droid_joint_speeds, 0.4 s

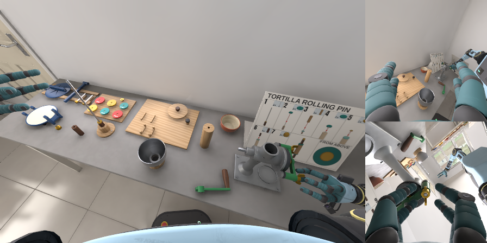R joints 21 92 -96 75 19 101 -32, 223 -421 950, 34 94 0, -74 27 61, 34, tips 19 -25 131, 19 25 131, -19 25 131, -19 -25 131. L joints 3 50 37 100 -47 91 -128, 412 347 1231, 34 -94 -7, -90 -34 26, 112, tips 19 66 131, 19 -66 131, -19 -66 131, -19 66 131. Torso joints 750. Base. Camera 126 -5 1442, 61 -4 -79, -7 -100 0

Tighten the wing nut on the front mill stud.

[0.00, 0.00, 0.00, 0.01, 0.00, -0.01, -0.01, 0.70, 0.000, 0.000, 0.000, 0.000, 0.000, 0.000, 0.000, 0.000, 0.000, 0.000, 0.000, 0.000, 0.00, 0.00, 0.00, 0.00, 0.00, 0.00, 0.00, 0.00, 0.000, 0.000, 0.000, 0.000, 0.000, 0.000, 0.000, 0.000, 0.000, 0.000, 0.000, 0.000, 0.000, 0.000, 0.000, 0.000]
